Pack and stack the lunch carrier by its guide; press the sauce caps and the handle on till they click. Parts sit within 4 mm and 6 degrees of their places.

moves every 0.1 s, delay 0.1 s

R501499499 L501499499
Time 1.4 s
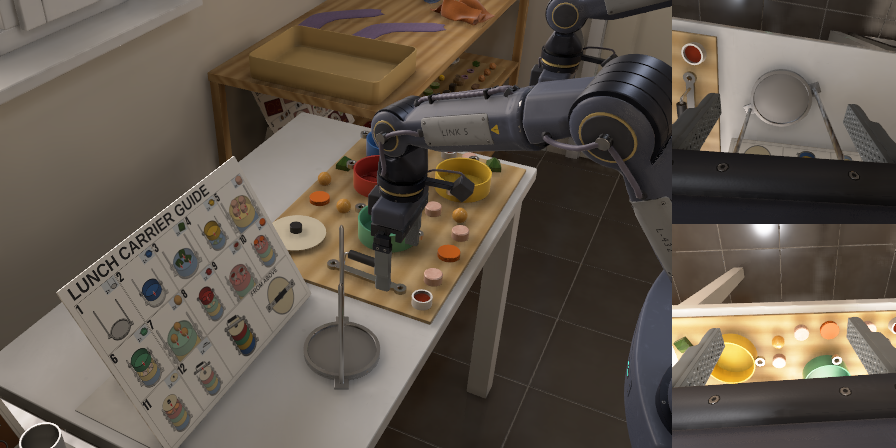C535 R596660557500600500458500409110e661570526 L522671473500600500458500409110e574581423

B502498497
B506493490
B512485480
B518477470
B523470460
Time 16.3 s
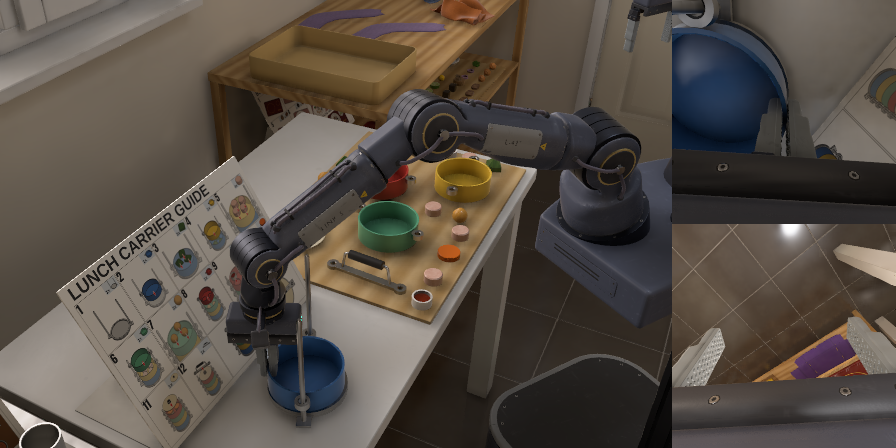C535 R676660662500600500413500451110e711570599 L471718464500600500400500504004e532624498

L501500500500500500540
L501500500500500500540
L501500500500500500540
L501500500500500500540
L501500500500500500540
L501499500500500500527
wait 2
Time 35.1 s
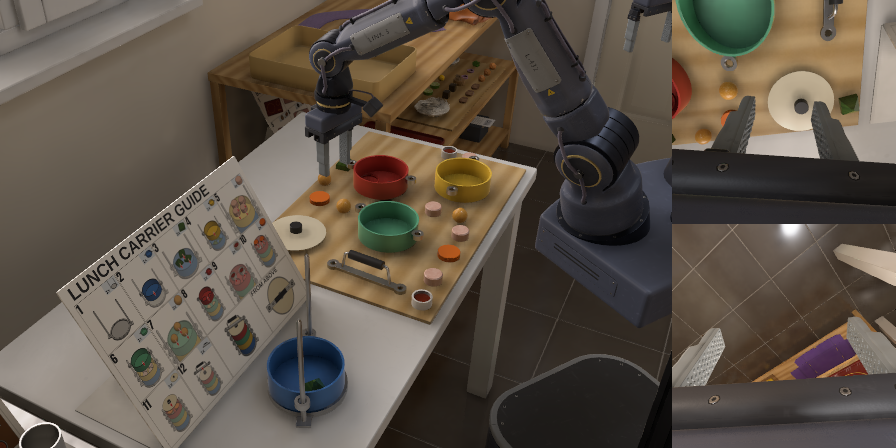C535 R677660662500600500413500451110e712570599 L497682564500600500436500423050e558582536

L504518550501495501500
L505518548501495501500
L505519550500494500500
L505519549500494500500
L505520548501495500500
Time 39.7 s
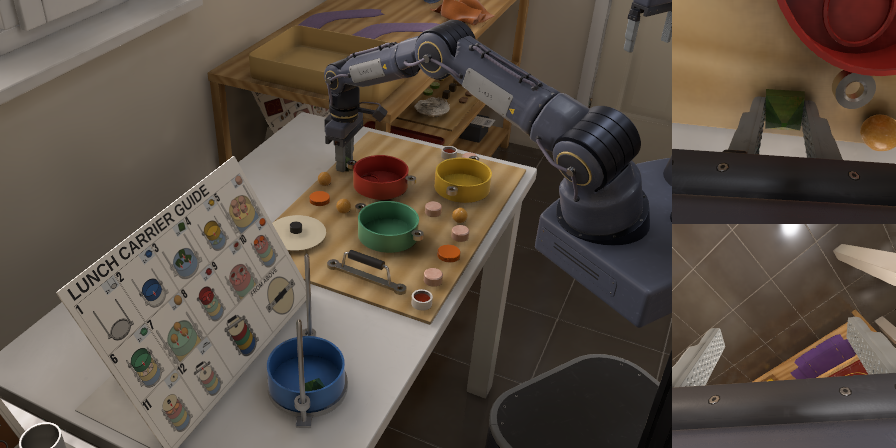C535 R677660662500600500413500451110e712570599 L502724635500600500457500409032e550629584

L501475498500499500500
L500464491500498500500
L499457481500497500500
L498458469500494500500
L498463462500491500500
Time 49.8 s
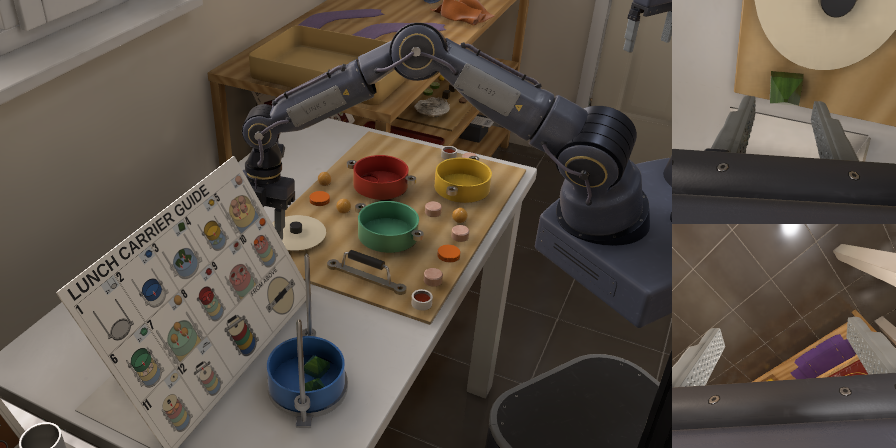C535 R676660662500600500413500451110e712570599 L462713548496599488595500468050e535619555

hold
hold
L500498500
hold
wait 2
L502507498
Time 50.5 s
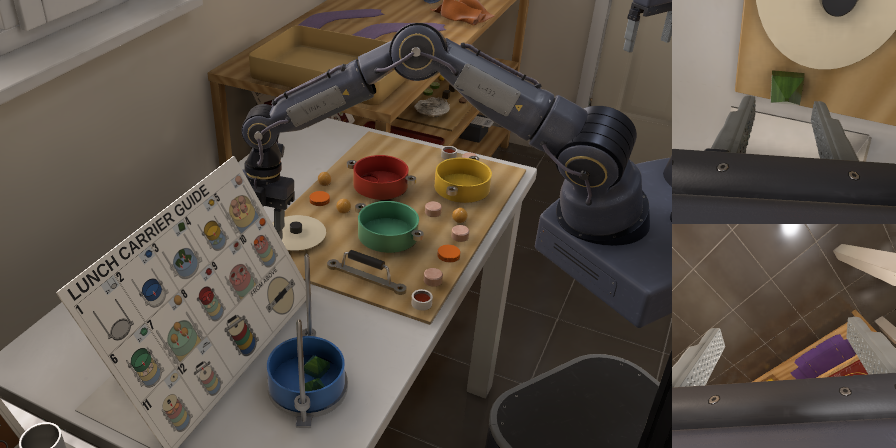C535 R676660662500600500413500451110e712570599 L462713548496599488595500468050e535619554

L502515498
L502519498
L501518499
L501514500
L501509500
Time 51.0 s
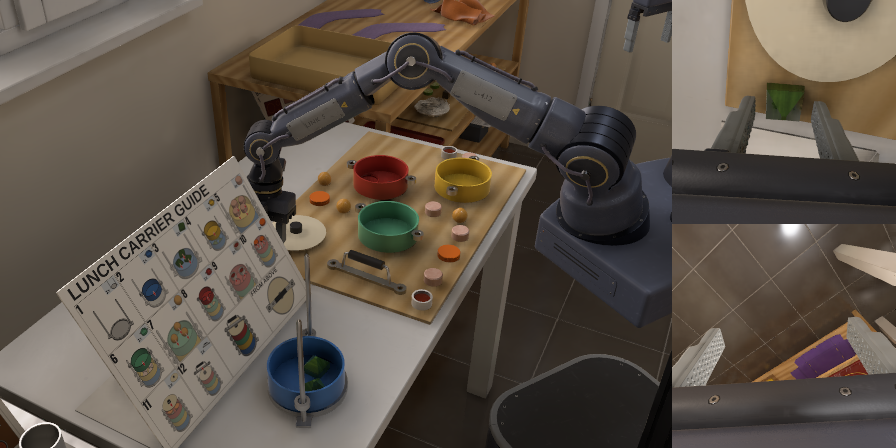C535 R676660662500600500413500451110e712570599 L463721547496599488595500468050e533623555

L501505499
L501501499
hold
hold
L501499500500500500479
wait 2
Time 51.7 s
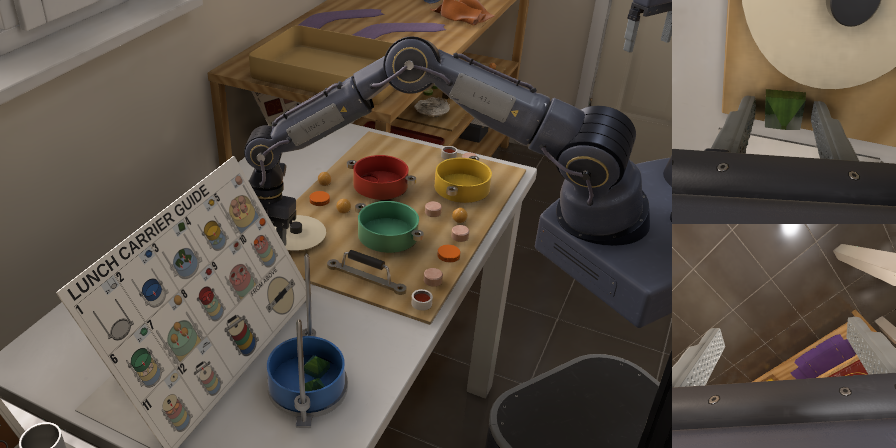C535 R676660662500600500413500451110e712570599 L463723547496599488595500468050e532625555

hold
hold
L501498499500500500492
hold
hold
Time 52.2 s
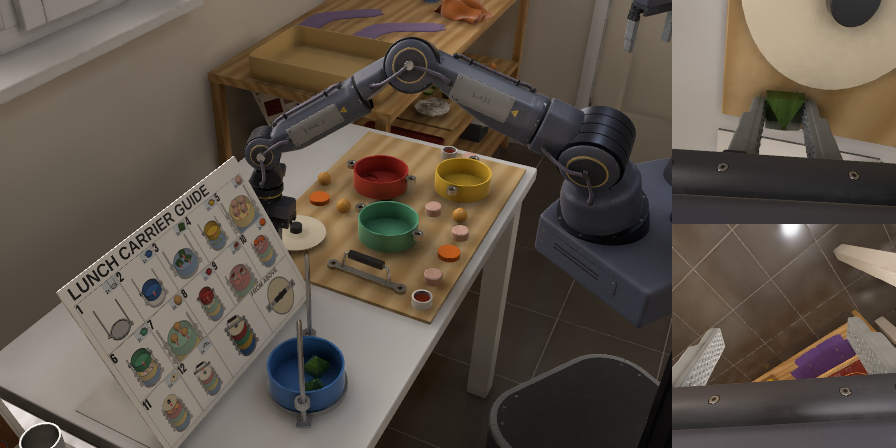C535 R676660662500600500413500451110e712570599 L463723547496599488595500468032e532625555

L501493500500500500505
L501482500
L504470504500502500500
L509461511500504500500
L512454513500508500500
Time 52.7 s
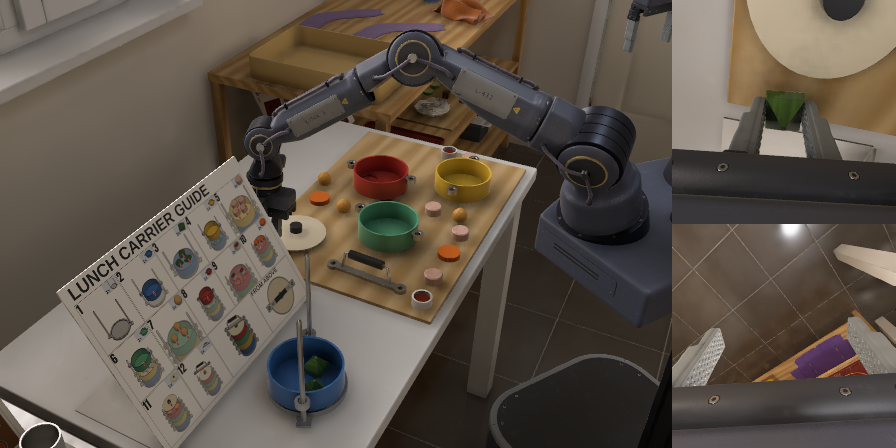C535 R676660662500600500413500451110e712570599 L463717548496599488594500467032e534620555

L514449507500513500500
L514449495500516500500
L514452483500518500500
L513458472500518499500
L511463463500519499500
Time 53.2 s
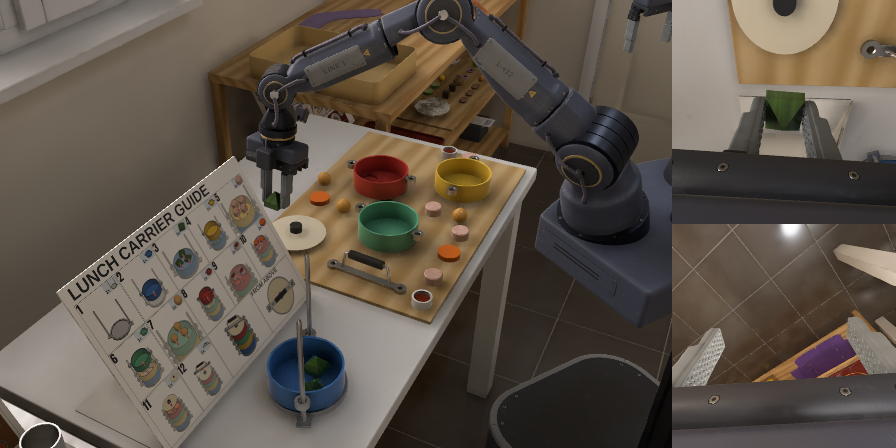C535 R677660662500600500413500451110e712570599 L470691548493599490583501444032e545599551

L510471458500518499500
L508475454500518500500
L507478451500518500500
L507482450500518500500
L506486450500519500500
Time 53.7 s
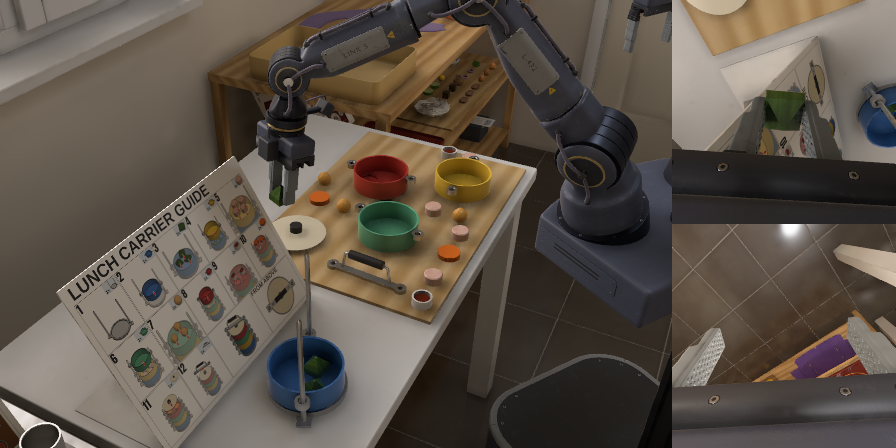C535 R676660662500600500413500451110e712570599 L474675525490599493559500419032e552586535

L505487448499519500500
L504489448499518500500
L504491447500518500500
L504492448500518500500
L503493446500519500500
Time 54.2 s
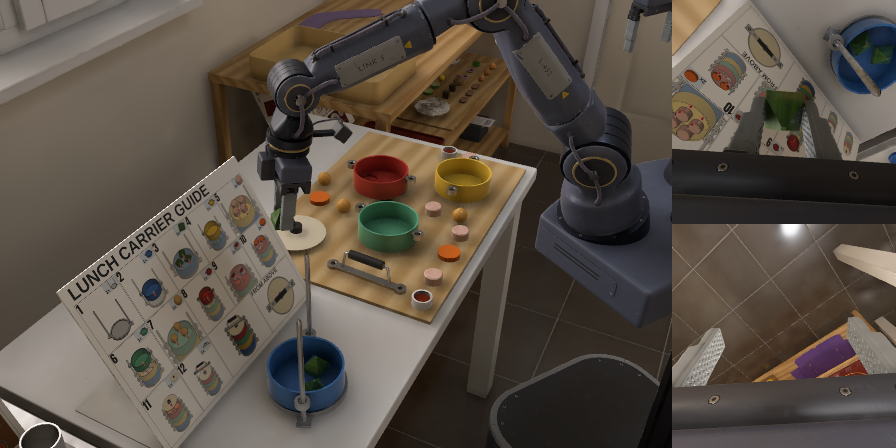C535 R676660662500600500413500451110e711570599 L477669498489599497528500404032e554584522

L503495447500518500500
L503496446500515501500
L503497452499510501500
L503499463499506500500
L502499476
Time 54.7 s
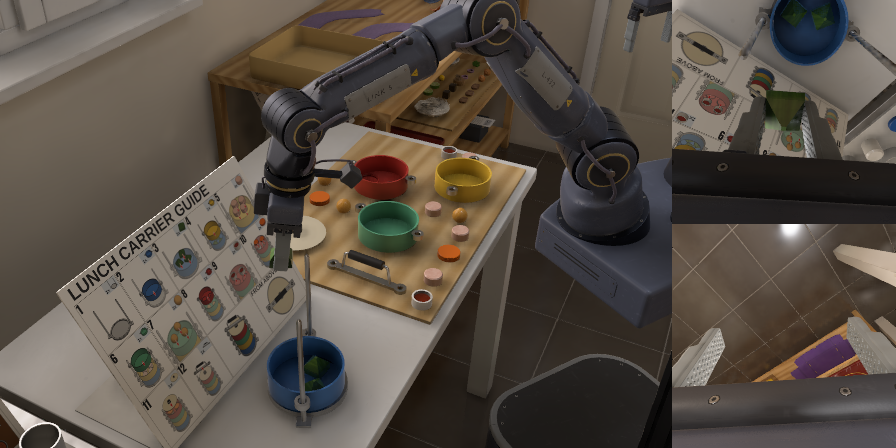C535 R676660662500600500413500451110e711570599 L478667470488599500499500400032e550590510

L501499490
L501498498
hold
hold
L501513500
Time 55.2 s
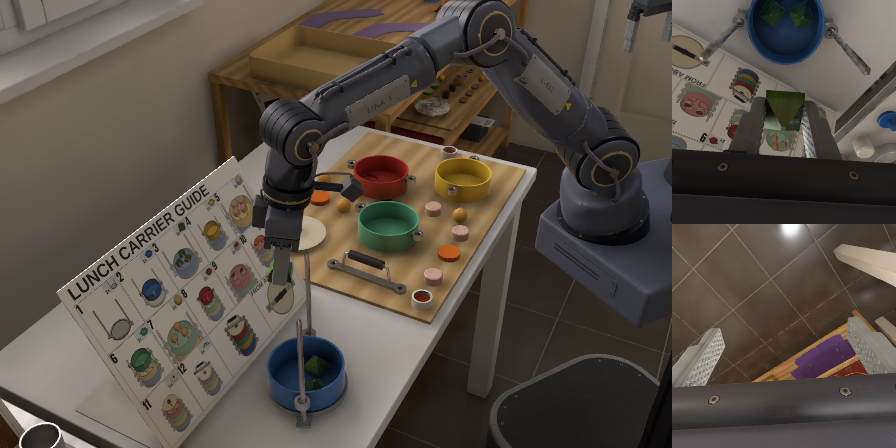C535 R676660662500600500413500451110e711570599 L479667463488599500497499400032e548592507

L501528499
L501539499501500500500
L501543500
L501544500
L501544499
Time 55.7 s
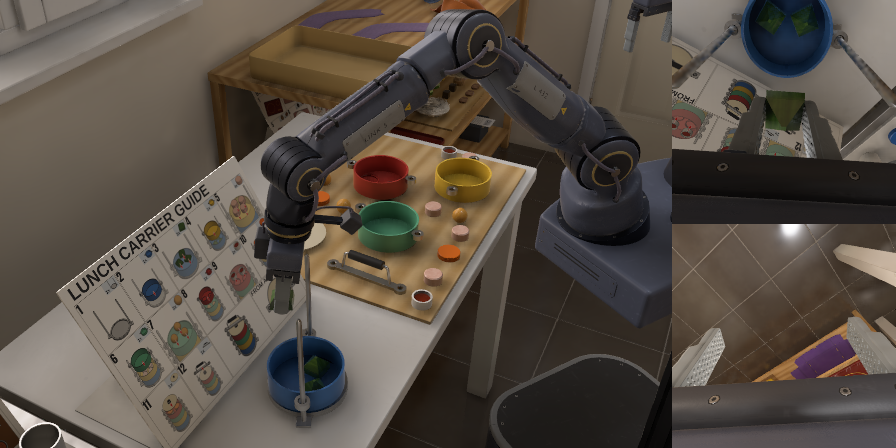C535 R676660662500600500413500451110e711570599 L478682463488599501497500400032e545597506

L501544499
L501545500
L501543500e487522499
L502542500
L501536500
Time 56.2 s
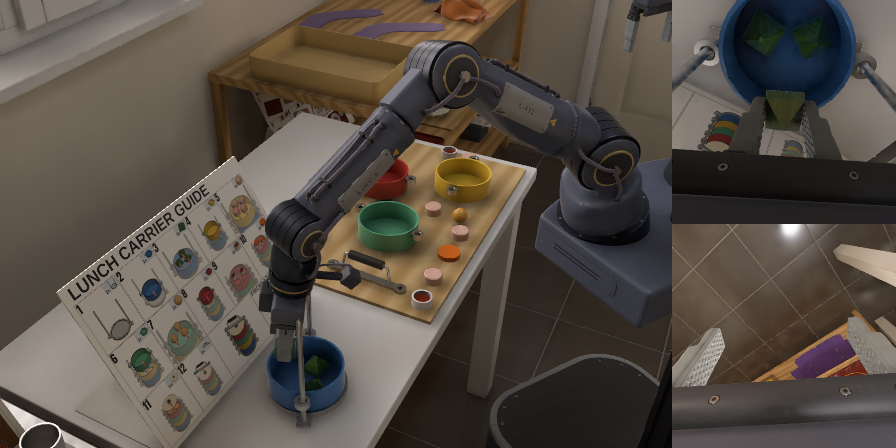C535 R676660662500600500413500451110e711570599 L478708463488599501497500400032e537608504

L501527499
L501519500
L501512500
hold
hold
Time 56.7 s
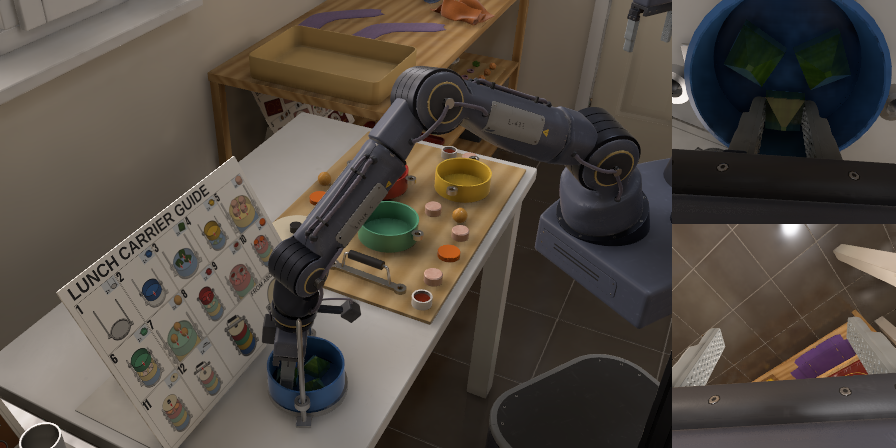C535 R676660662500600500413500451110e711571599 L478722463488599501497500400032e534616503

hold
L501499500500500500515
L501499500500500500508
hold
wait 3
L501497499
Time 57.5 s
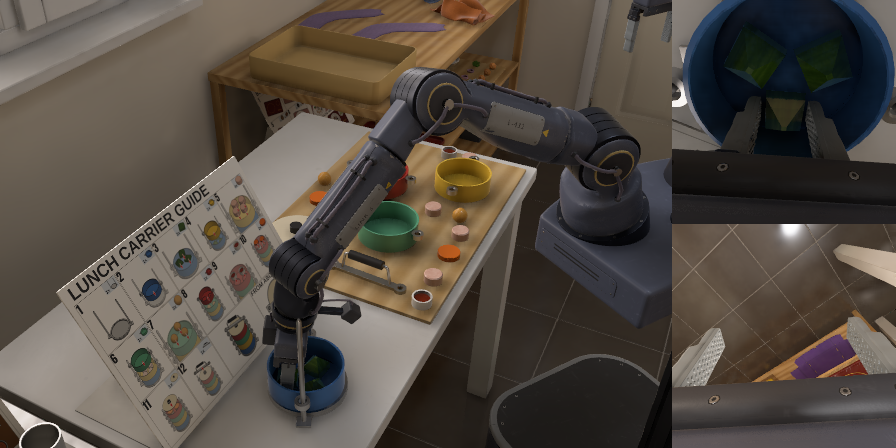C535 R676660662500600500413500451110e711571599 L479722463488599501497500400040e534616503

L501486499
L501473499
L501458500
L501448500
L501444501
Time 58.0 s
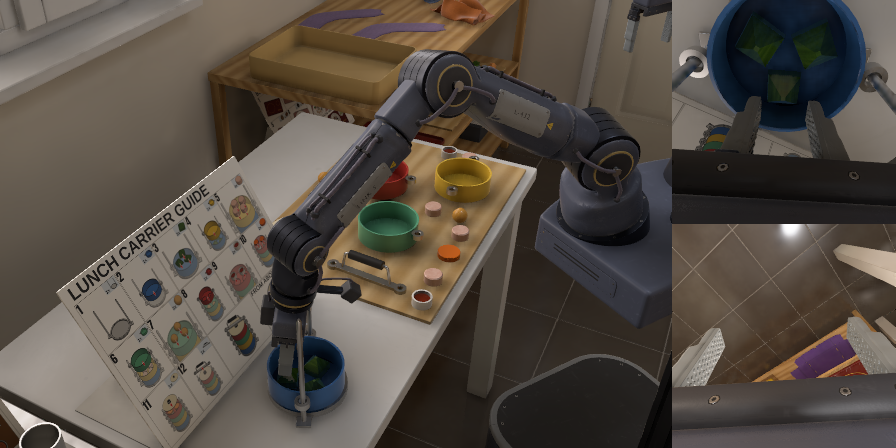C535 R676660662500600500413500451110e711571599 L478708463488599500497500400040e536610504

L502444500500500500500
L501444500
L501445500
L504450504
L508459511500499500500
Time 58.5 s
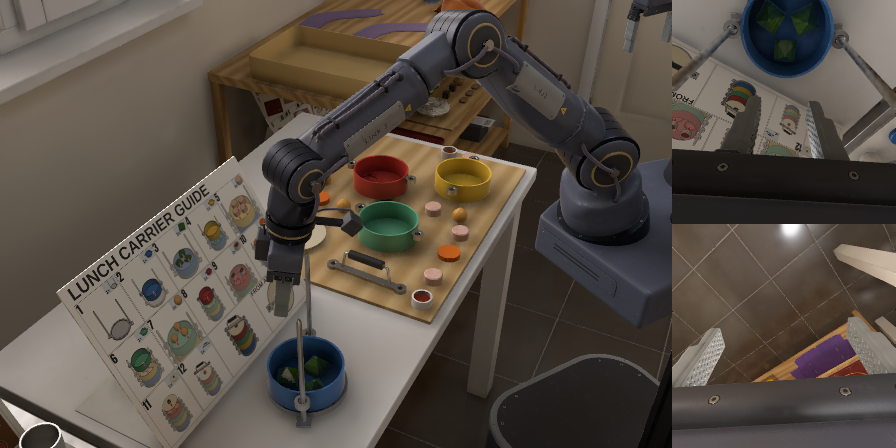C535 R676660662500600500413500451110e711571599 L479678464488599500497500400040e545596507

L514468526500497500500
L521477539500495499500
L525485546500493499500
L526491548501491499500
L527496549501489498500
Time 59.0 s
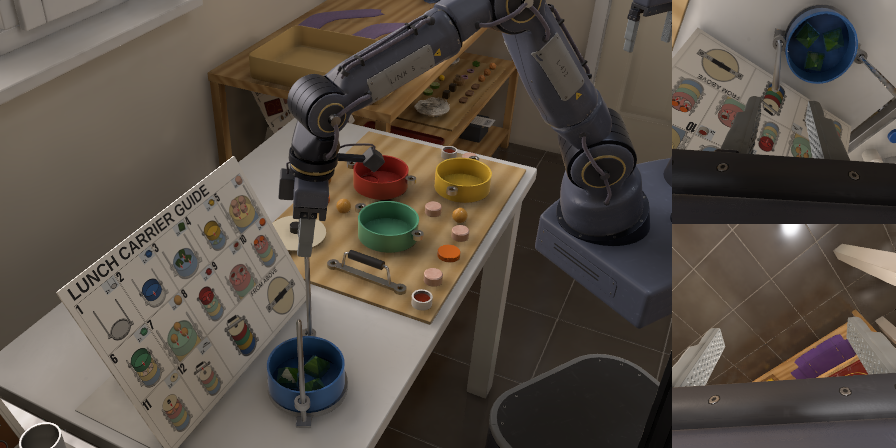C535 R676660662500600500413500451110e711571599 L488665482488599499506500400040e559582514

L527499550500488498500
L526501550500488499500
L526503550501489499500
L527505549501489498500
L527506549501488498500
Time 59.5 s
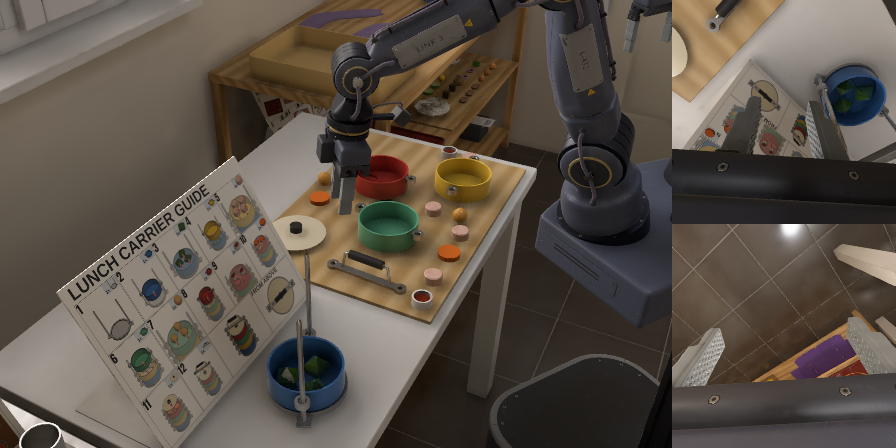C535 R677660662500600500413500451110e711571599 L502666510491600497527500404040e576572515

L526507549501488499500
L526508550501488499500
L526509548501488499500
L526510547501488498500
L526512548502488498500
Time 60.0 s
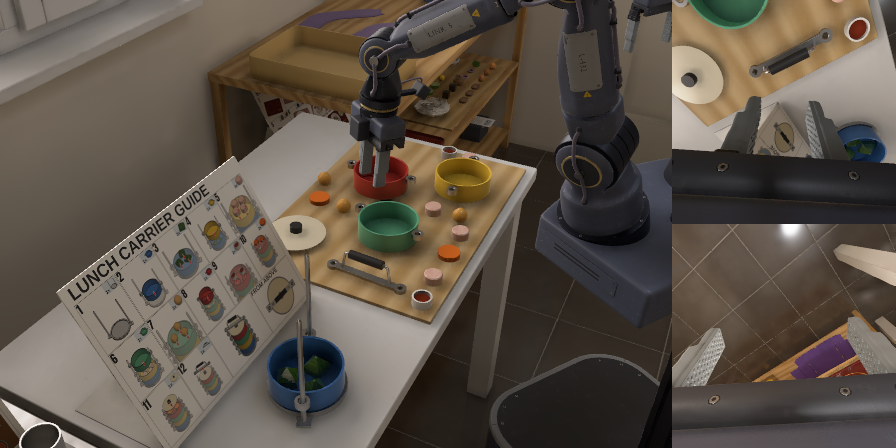C535 R677660662500600500413500451110e711571599 L515671537494600496548500412040e581571513

L526513549502489499500
L525514548501489499500
L525514547501488499500
L526516547501488499500
L525517547502488499500
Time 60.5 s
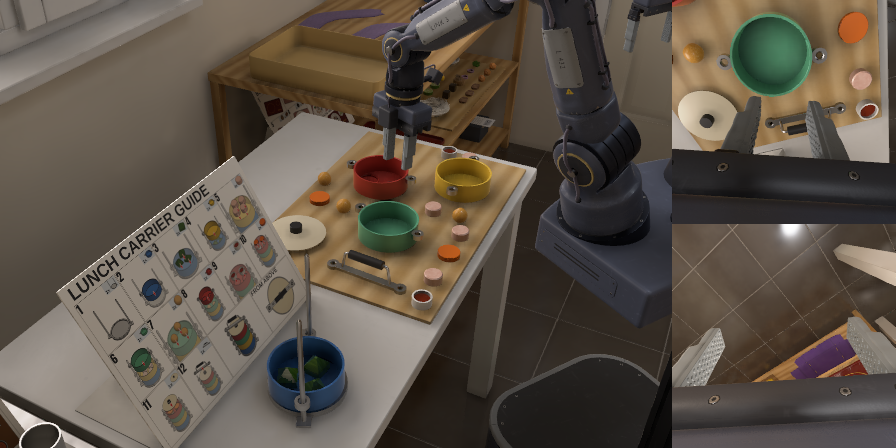C535 R677660662500600500413500451110e712571599 L529678563497600497566500424040e575572520

L525519547502488499500
L524520546502488499500
L524521546502489499500
L524522545502489499500
L523523544501489499500
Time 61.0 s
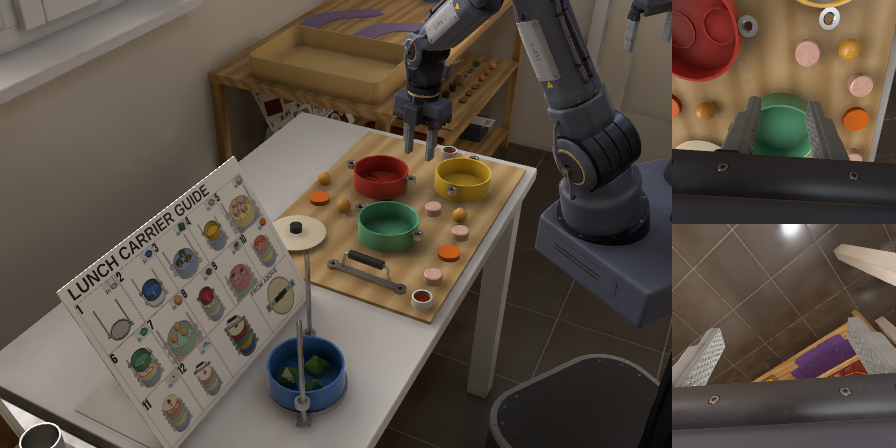C535 R677660662500600500413500451110e712571599 L542690589499600498580500440040e569576538

L523526544501489500500
L522528542502492500500
L521528539502494500500
L517524532
L512518523501499500500
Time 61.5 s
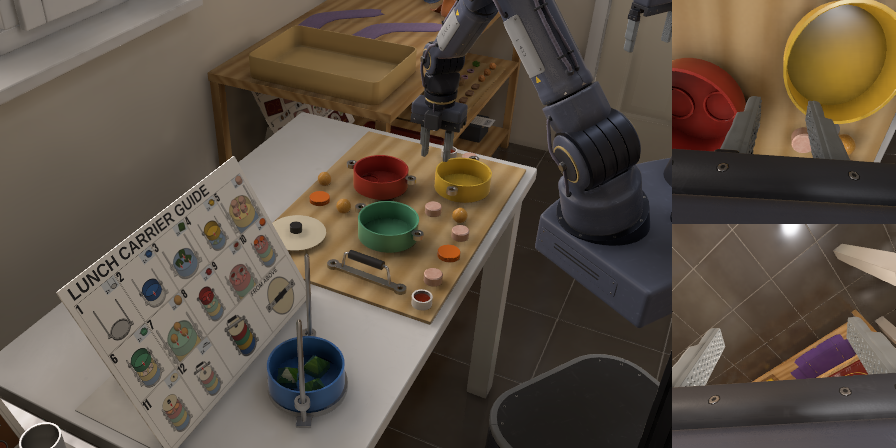C535 R677660662500600500413500451110e712571599 L553705612500600499589500454040e568585563

L506510512
hold
hold
hold
hold
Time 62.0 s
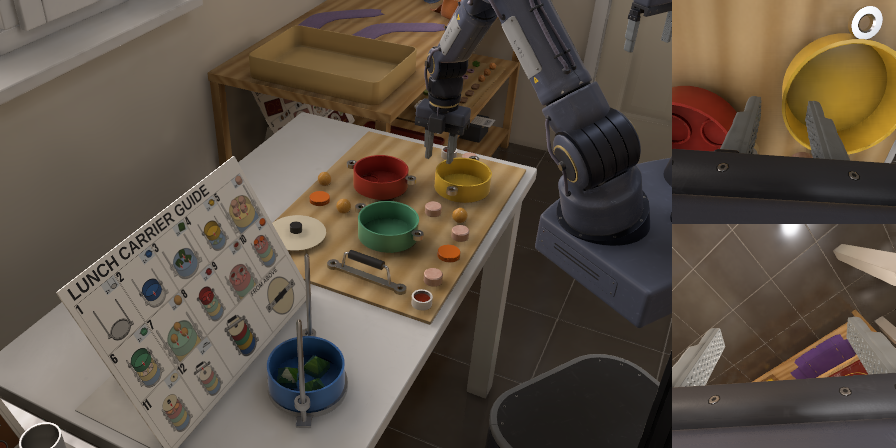C535 R677660662500600500413500451110e712571599 L556708617500600500589500455040e569589569

hold
hold
L500500499
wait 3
L500511499
L500523499
L500524498
L500516499
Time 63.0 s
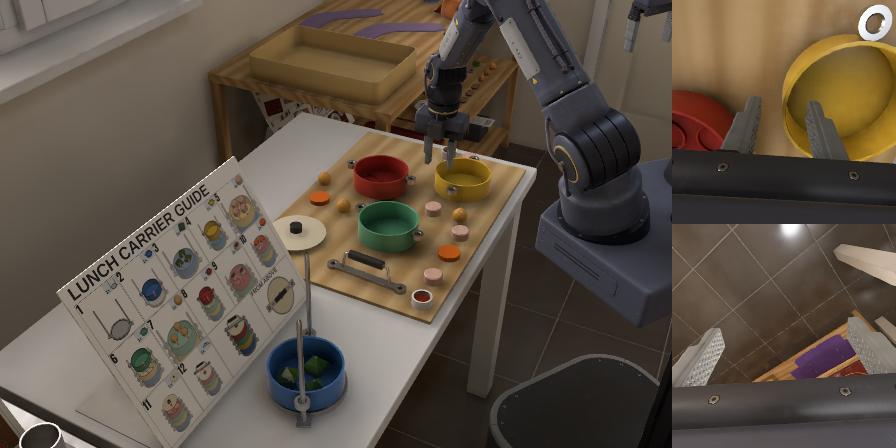C535 R677660662500600500413500451110e712571599 L555714617500600500589500455040e568592572

L500508499500500500500
hold
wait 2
L500499499500500500460
hold
hold
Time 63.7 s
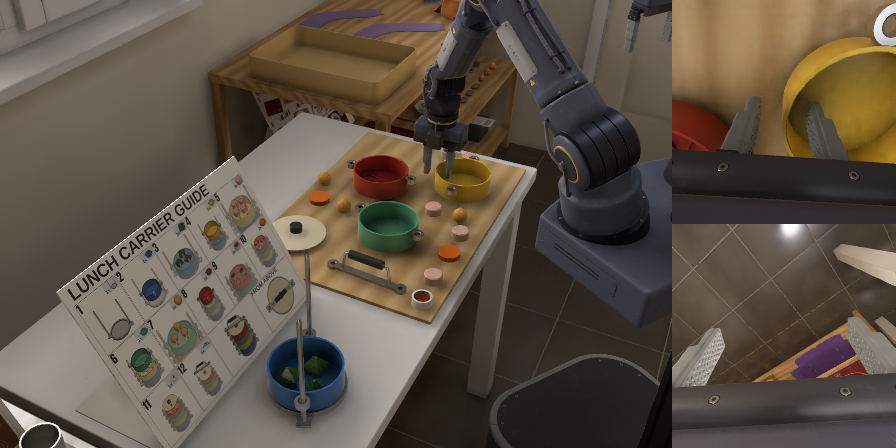C535 R677660662500600500413500451110e712571599 L555718617500600500589500455040e567594575

hold
hold
hold
hold
hold
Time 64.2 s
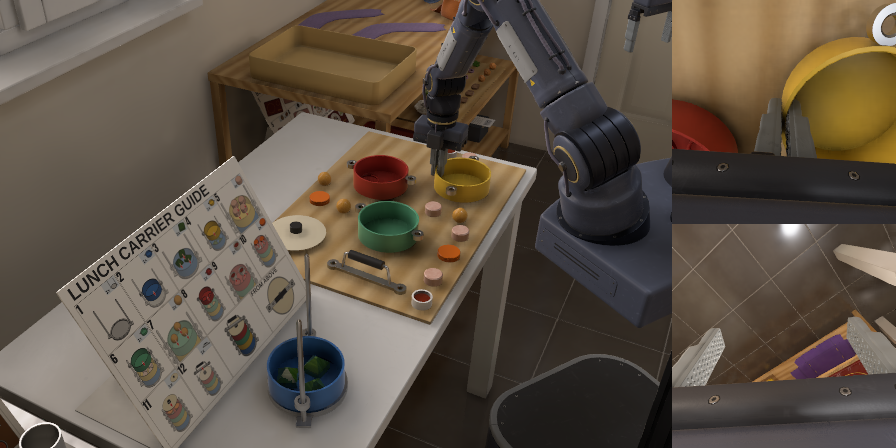C535 R677660662500600500413500451110e712571599 L555718617500600500589500455004e567594575

L500492499
L500479498
L497467492
L492458483500499500500
L486457473500497500500
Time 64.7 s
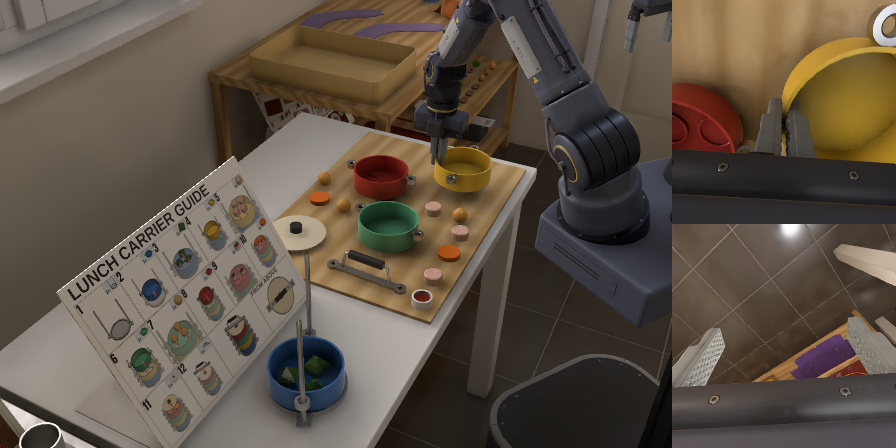C535 R677660662500600500413500451110e712571599 L554708615500600500589500455004e569589570

L481461466500497499500
L478466461500496499500
L477471458499496500500
L477475457499496500500
L476477456500496500500
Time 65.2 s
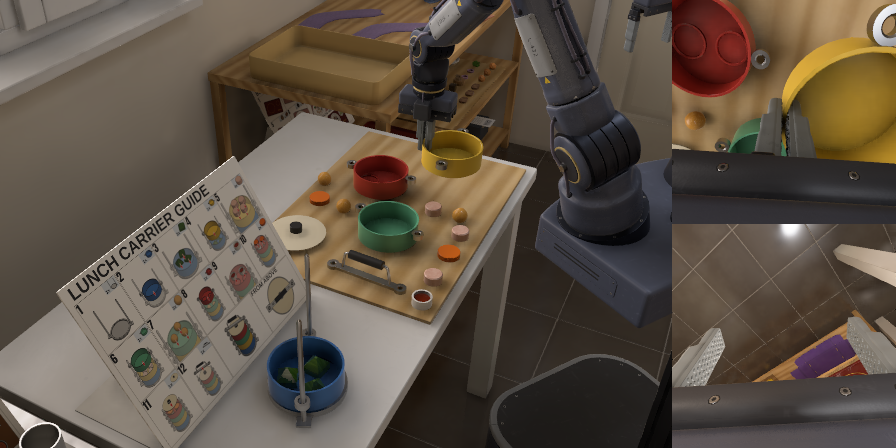C535 R677660662500600500413500451110e712571599 L543689595500600500592500460004e570577547

L475479455500496500500
L475480453499496500500
L475481453499495500500
L475483454500495500500
L474484454500496500500
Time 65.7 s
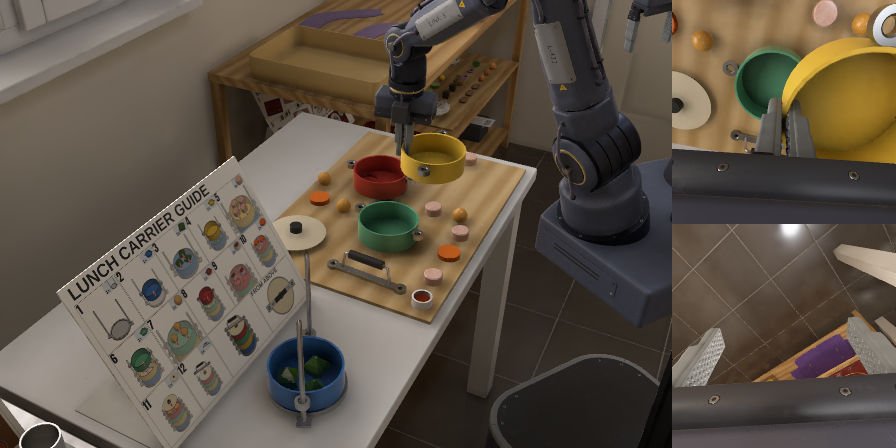C535 R677660662500600500413500451110e712571599 L530678570500600500595500468004e574573527

L474485453499496500500
L475486453499496500500
L475486453500496500500
L474487452500495500500
L474488452500495500500
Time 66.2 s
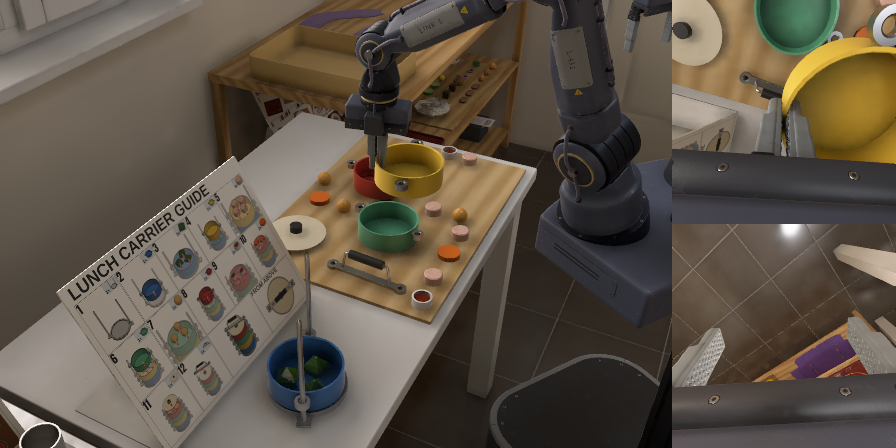C535 R677660662500600500413500451110e712571599 L515671544500600500597500476004e577571518

L475489453499496500500
L474489452499496500500
L475490453500496500500
L474491451500496500500
L474491451500496500500
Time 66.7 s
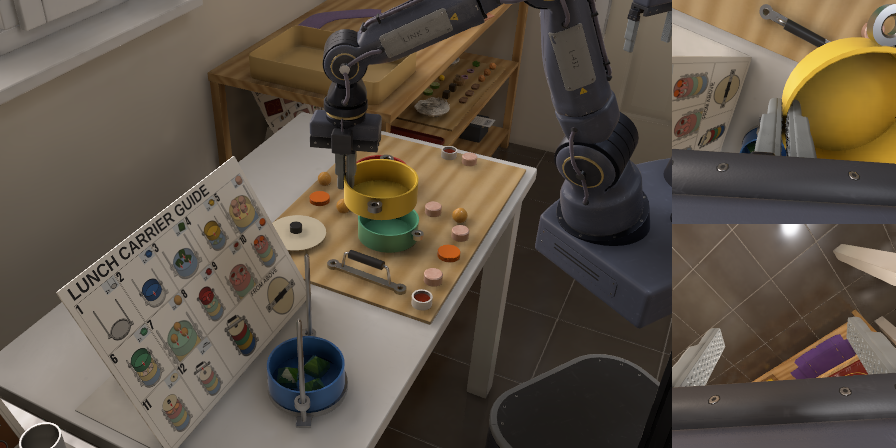C535 R676660662500600500413500451110e711571599 L501665518500600500599500484004e573573519

L474492452500495500500
L474493452499495500500
L474493452499496500500e470519496
L474494451500496501500e469523491
L475495450500496501500e468528487
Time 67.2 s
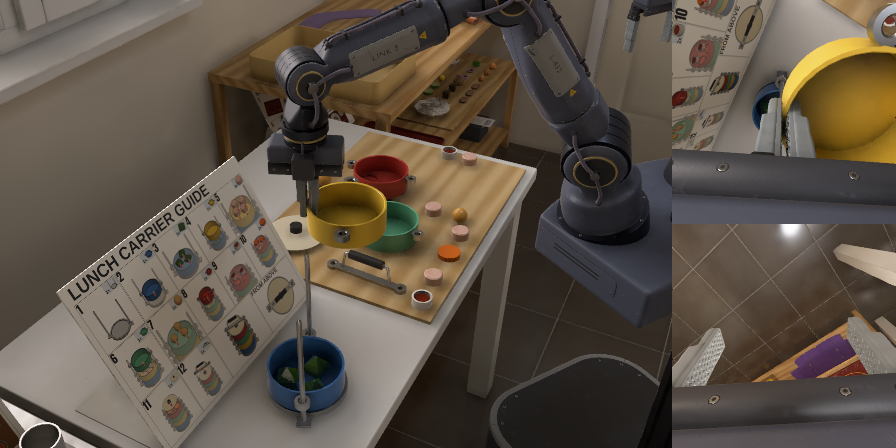C535 R676660662500600500413500451110e711570599 L486661492501600500600499492004e558581520

L475497452500497500500
L474498452499498500500
L477500457499498501500
L482501466500499501500
L489501479
